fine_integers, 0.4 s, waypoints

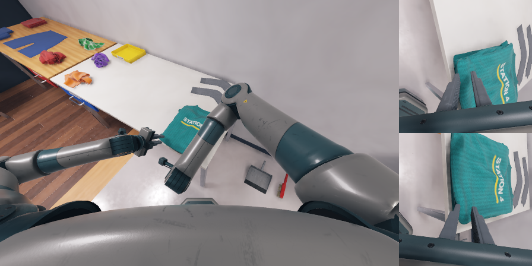R 398 48 900, 65 -10 -75, 59 -56 58, 26. L 497 221 898, 55 -27 -79, 66 -43 61, 26. Base. Head 0 57. Camera 124 3 1547, 54 0 -84, 0 -100 0
39775,4810,90019,23359,11751,7998,2611,49727,22103,89786,22226,12468,4993,2593,0,0,0,5,9996

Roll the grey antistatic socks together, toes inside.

37645,2244,96087,25249,9441,6683,3011,49931,23043,95700,24163,10100,3975,3093,-2,-2,-3,-7,9990
